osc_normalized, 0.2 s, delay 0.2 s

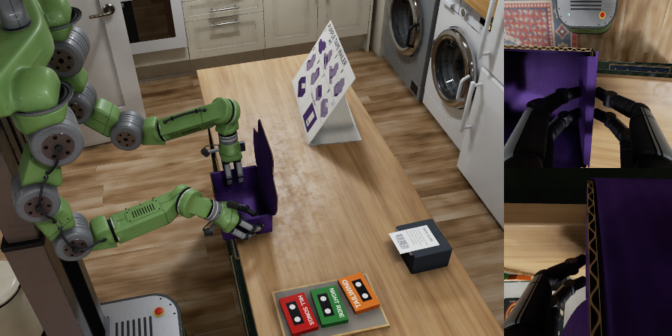R 526 -106 903, 76 4 -65, -5 100 0, 3, tips 19 -8 145, 18 11 143, -18 10 145, -18 -9 144. L 495 116 905, 1 -11 -99, -2 99 -11, 15, tips 18 15 144, 18 -16 143, -18 -16 144, -18 14 144. Base. Camera 366 -1218 2112, 11 75 -66, 98 -19 -5

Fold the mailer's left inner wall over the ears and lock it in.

[0.000, 0.000, 0.000, 0.000, 0.000, 0.000, 1.00, 0.000, 0.000, 0.000, 0.000, 0.000, 0.000, 0.000, 0.000, 0.000, 0.000, 0.000, 0.000, 0.000, 0.000, 0.020, -0.070, 0.005, 0.003, 1.00, 0.000, 0.000, 0.000, 0.000, -0.006, 0.011, 0.000, -0.011, 0.016, 0.000, 0.000, 0.000, 0.000, 0.000, 0.000]
